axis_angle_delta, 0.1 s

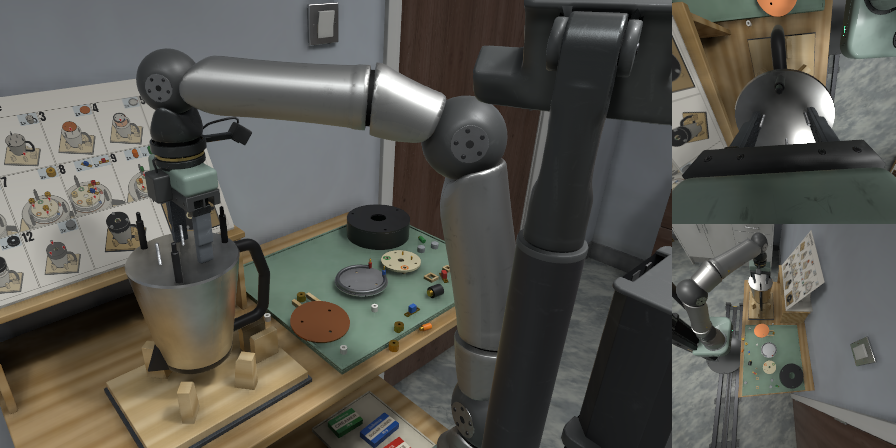R 388 265 266, 1 1 -100, -100 -3 -1, 66. Base. Camera -243 508 620, 70 -56 -45, -63 -78 0

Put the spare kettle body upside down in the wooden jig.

position: 0.0 0.0 -1.1; rotation: 0.98 -0.05 -0.18 0.1; gripper: 5.6
base: 0.0 0.0 0.0
